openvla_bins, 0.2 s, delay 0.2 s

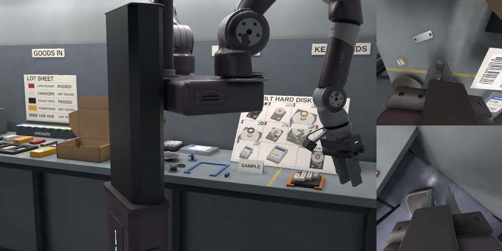R 420 139 1033, 31 93 19, 43 4 -90, 28. L -186 108 1646, 1 99 15, 47 -13 87, 17. Base. Camera 1245, 0 -99 -15

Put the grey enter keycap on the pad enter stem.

128 128 128 128 128 128 76 164 117 117 158 162 143 33 128 128 128
